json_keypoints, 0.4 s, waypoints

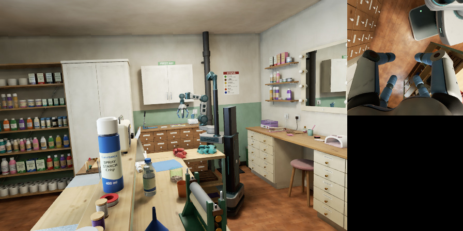R 407 128 288, 0 0 -100, -46 89 0, 73, tips 0 -46 157, 45 0 157, 0 46 158, -45 0 157. Base. Camera -951 2254 564, 57 -81 -10, -82 -57 -6
{"arm": {"points": [407.2, 128.1, 407.8, 428.2, 87.1, 287.7, 385.5, 169.4, 287.9], "thumb": [0.0, -46.0, 157.1], "index": [45.4, 0.0, 156.9], "middle": [0.0, 45.8, 157.6], "ring": [-45.2, 0.0, 157.5]}, "base": [0.0, 0.0, 0.000]}

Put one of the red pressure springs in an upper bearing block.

{"arm": {"points": [406.5, 128.1, 408.0, 427.7, 87.1, 287.9, 384.9, 169.4, 288.1], "thumb": [0.0, -46.6, 157.0], "index": [45.5, 0.0, 156.9], "middle": [0.0, 45.7, 157.1], "ring": [-45.4, 0.0, 157.4]}, "base": [110.9, 8.9, 0.169]}
